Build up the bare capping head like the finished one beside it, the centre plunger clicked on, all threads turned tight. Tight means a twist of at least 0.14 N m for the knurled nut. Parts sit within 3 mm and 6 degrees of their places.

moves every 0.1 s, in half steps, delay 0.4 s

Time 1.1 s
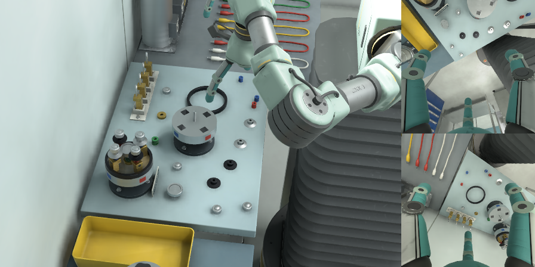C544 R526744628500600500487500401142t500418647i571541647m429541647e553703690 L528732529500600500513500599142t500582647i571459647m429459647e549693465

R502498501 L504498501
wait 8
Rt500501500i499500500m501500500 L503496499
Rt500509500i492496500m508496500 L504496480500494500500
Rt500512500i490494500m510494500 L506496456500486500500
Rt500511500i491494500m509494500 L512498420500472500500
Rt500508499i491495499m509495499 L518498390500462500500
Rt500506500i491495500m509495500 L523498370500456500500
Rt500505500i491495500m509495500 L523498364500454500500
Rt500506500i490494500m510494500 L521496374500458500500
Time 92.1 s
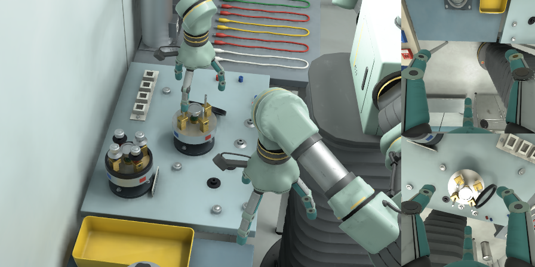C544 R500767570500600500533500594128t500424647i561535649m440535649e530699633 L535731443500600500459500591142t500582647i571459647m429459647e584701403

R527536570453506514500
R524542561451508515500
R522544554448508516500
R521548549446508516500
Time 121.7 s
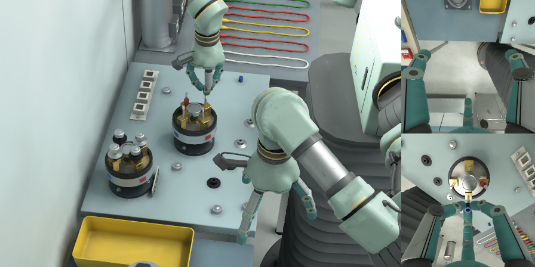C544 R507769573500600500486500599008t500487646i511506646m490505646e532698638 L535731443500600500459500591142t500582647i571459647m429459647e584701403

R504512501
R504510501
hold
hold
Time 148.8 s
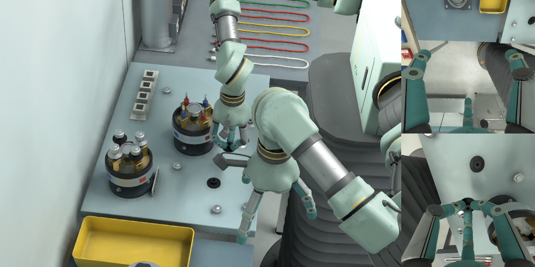C544 R522790548500600500427500568012t500485646i512507646m488507646e523708614 L535731443500600500459500591142t500582647i571459647m429459647e584701403

R453462539500514500500
R473492525500508500500
R489510513m509493495
R498516506
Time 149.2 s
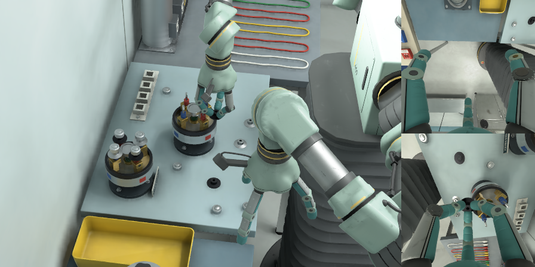C544 R512770556500600500434500575012t500485646i512507646m488507646e527695623 L535731444500600500459500591142t500582647i571459647m429459647e584701403

R501512503
hold
hold
hold
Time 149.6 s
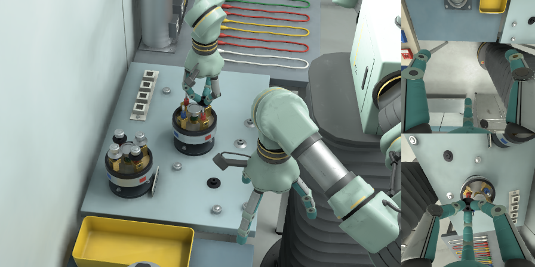C544 R505766560500600500438500579012t500485646i512507646m488507646e529693626 L535731444500600500459500591142t500582647i571459647m429459647e584701403

hold
R503506503
R503512505
R503516505i491494495m510495494
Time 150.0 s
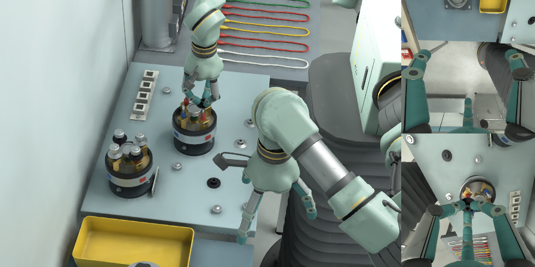C544 R505768561500600500438500579012t500485646i511507646m488506646e528694626 L535731443500600500459500591142t500582647i571459647m429459647e584701403

R503514505
R503514503
R504512501
R502510501
R502504501
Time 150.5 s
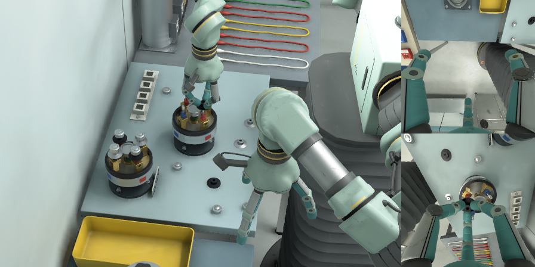C544 R505770561500600500438500579012t500485646i512506646m488506646e528695626 L535731443500600500459500591142t500582647i571459647m429459647e584701403

hold
hold
R503512503
R503526503
